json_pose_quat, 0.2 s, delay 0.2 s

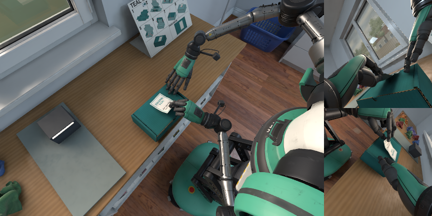R 477 -163 855, 2 -12 -99, -2 99 -12, 30, tips 55 104 74, 27 144 97, 4 154 101, -18 144 98, -40 122 85. L 418 8 901, 82 23 -52, -48 -18 -86, 0, tips 14 -40 124, 23 -49 125, 6 -52 125, -10 -43 56, -22 -42 51. Base. Camera 248 317 1545, 27 -37 -89, -77 -64 3
{"right": {"position": [0.477, -0.163, 0.855], "rotation": [0.008, -0.012, 0.998, -0.062], "gripper": 0.030, "thumb": [0.055, 0.104, 0.074], "index": [0.027, 0.144, 0.097], "middle": [0.004, 0.154, 0.101], "ring": [-0.018, 0.144, 0.098], "little": [-0.040, 0.122, 0.085]}, "left": {"position": [0.418, 0.008, 0.901], "rotation": [0.386, -0.705, 0.510, -0.305], "gripper": 0.000, "thumb": [0.014, -0.040, 0.124], "index": [0.023, -0.049, 0.125], "middle": [0.006, -0.052, 0.125], "ring": [-0.010, -0.043, 0.056], "little": [-0.022, -0.042, 0.051]}, "base": [0.000, 0.000, 0.000]}

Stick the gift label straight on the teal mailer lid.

{"right": {"position": [0.475, -0.168, 0.842], "rotation": [-0.003, -0.011, 0.995, -0.104], "gripper": 0.015, "index": [0.027, 0.143, 0.097], "middle": [0.002, 0.128, 0.123], "ring": [-0.018, 0.145, 0.098]}, "left": {"position": [0.419, 0.008, 0.899], "rotation": [0.378, -0.690, 0.530, -0.316], "gripper": 0.001, "thumb": [0.018, -0.054, 0.118], "index": [0.021, -0.040, 0.121], "middle": [0.005, -0.047, 0.122], "ring": [-0.010, -0.044, 0.055], "little": [-0.021, -0.041, 0.051]}}
